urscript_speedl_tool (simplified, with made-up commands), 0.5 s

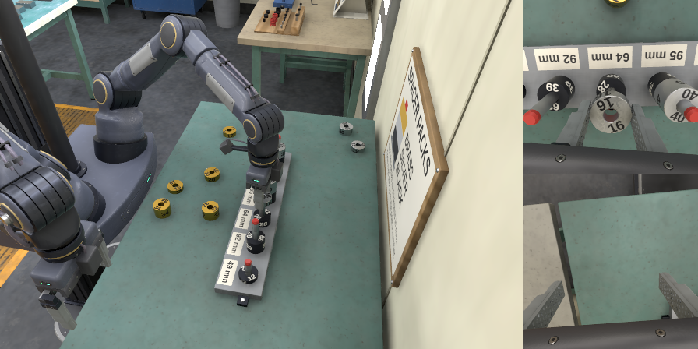R -295 603 368, 0 100 0, 19 0 98, 110. L 7 703 691, 0 100 0, 30 0 95, 45. Base. Camera 1666, 0 67 74, 100 -1 0

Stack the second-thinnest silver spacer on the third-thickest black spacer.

right: speedl(in_tool([0.000, 0.000, 0.000, 0.00, 0.00, 0.00]), a=5)
right: rq_move(0)
left: speedl(in_tool([0.001, -0.001, 0.066, 0.00, 0.01, 0.00]), a=5)
left: rq_move(196)
set_base([0.000, 0.000, 0.000])
